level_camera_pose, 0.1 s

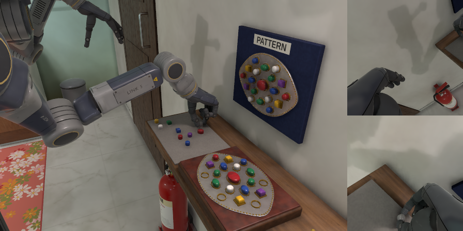R 71 409 719, 0 100 0, 85 0 52, 2, tips 15 35 124, 16 61 126, 6 44 73, -10 40 65, -21 39 59. L -250 192 925, 0 100 0, -93 0 -37, 96, tips 15 12 123, 21 -106 124, 4 -106 125, -13 -107 122, -28 -104 102. Base. Camera 424, -2 47 88, 100 4 0
R518602430500600500585500552002t500500500i500500500m500500500r500500500l500500500 L437548481500600500407500463096t500500500i500500500m500500500r500500500l500500500 B500500500

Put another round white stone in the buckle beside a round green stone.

R518600430500600500585500553000t500505498i501492498m500500497r500500497l501500497
